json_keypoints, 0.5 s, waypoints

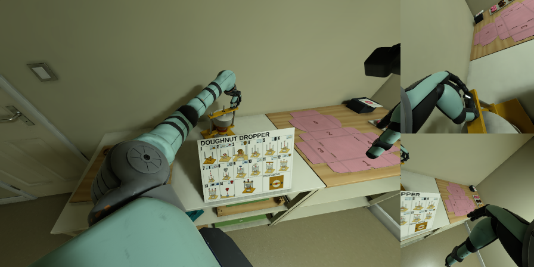R 406 10 482, 0 0 -100, 100 0 0, 81, tips 13 -10 103, 18 89 104, 3 90 105. L 627 480 223, -8 -9 -99, -99 -13 9, 11, tips 14 -22 91, 15 -54 92, 5 -38 54. Base. Head 52 41. Camera 73 68 655, 42 59 -69, 79 -61 -4
{"right": {"points": [405.5, 10.4, 602.0, 355.5, 10.4, 481.9, 456.1, 10.2, 482.1], "thumb": [12.6, -10.3, 103.3], "index": [17.8, 89.0, 104.3], "middle": [3.4, 89.6, 105.3]}, "left": {"points": [636.3, 491.6, 341.7, 611.2, 478.3, 224.1, 642.2, 482.5, 221.2], "thumb": [14.5, -22.1, 90.6], "index": [15.1, -54.4, 91.7], "middle": [5.3, -37.7, 54.5]}, "base": [0.0, 0.0, 0.000], "head": [0.910, 0.723]}

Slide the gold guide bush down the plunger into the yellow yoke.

{"right": {"points": [405.6, 10.2, 602.0, 355.6, 10.2, 481.8, 456.2, 10.0, 482.1]}, "left": {"points": [636.2, 491.5, 341.8, 607.9, 477.9, 224.5, 645.3, 483.0, 221.0], "thumb": [13.5, -18.1, 90.6], "index": [14.1, -60.4, 91.7], "middle": [5.3, -36.7, 62.0]}, "base": [0.2, -0.2, 0.000]}
